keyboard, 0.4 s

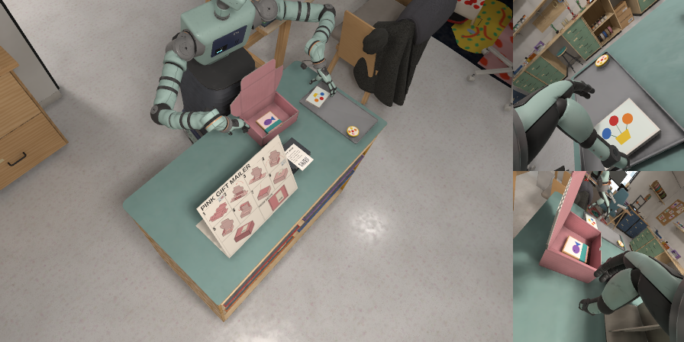R -16 1278 843, 3 99 12, 94 -7 34, 43, tips 13 12 105, 17 67 105, 3 68 105. L 379 1344 1139, -7 99 -11, -81 1 59, 81, tips 13 20 98, 18 -100 98, 3 -100 99. Base. Camera 2239, 5 89 46, 100 -5 0

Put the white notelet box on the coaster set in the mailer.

L> a1 f9 w2 q1 thumb 0 -4 2 index 0 5 3 middle 0 5 3
